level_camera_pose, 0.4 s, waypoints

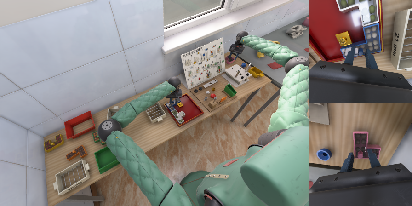R 682 915 1124, 0 100 0, -78 0 62, 42. L 78 908 639, 0 100 0, -100 0 -1, 31. Base. Camera 958, -6 82 57, 100 8 0
R671729531500600500422500562042 L519727410500600500400500499031 B500500500

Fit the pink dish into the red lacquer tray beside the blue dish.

R670729531501600500422500562000
